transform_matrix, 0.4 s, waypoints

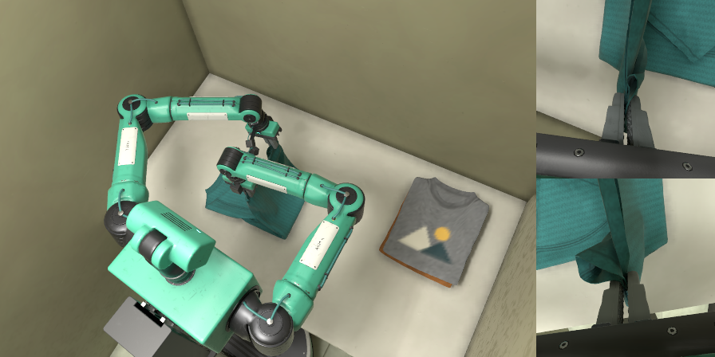R 410 128 254, 1 -12 -99, 17 -98 12, 6. L 604 167 253, 5 -25 -97, -18 95 -26, 5. Base. Camera 6 -495 1792, 28 35 -89, 58 -80 -13
right matrix: 0.985 0.173 0.013 0.410 0.173 -0.978 -0.115 0.128 -0.007 0.116 -0.993 0.254; gripper: 0.006
left matrix: -0.983 -0.178 0.050 0.604 -0.185 0.950 -0.251 0.167 -0.003 -0.256 -0.967 0.253; gripper: 0.005
base: 0.000 0.000 0.000

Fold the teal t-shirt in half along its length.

right matrix: 0.985 0.173 0.014 0.409 0.174 -0.979 -0.104 0.129 -0.004 0.105 -0.994 0.254; gripper: 0.007
left matrix: -0.984 -0.170 0.052 0.604 -0.178 0.952 -0.251 0.168 -0.006 -0.256 -0.967 0.254; gripper: 0.000
